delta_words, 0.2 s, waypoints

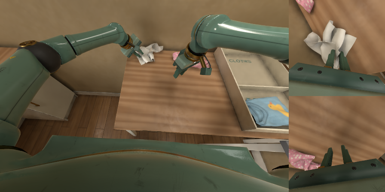R 168 372 306, -8 99 9, -85 -2 -53, 28. L -27 432 515, 50 81 31, -69 58 -43, 15. Base. Head 3 64. Camera 460, 0 90 44, 100 0 0

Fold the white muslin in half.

R right 0 L right 0 B500500500
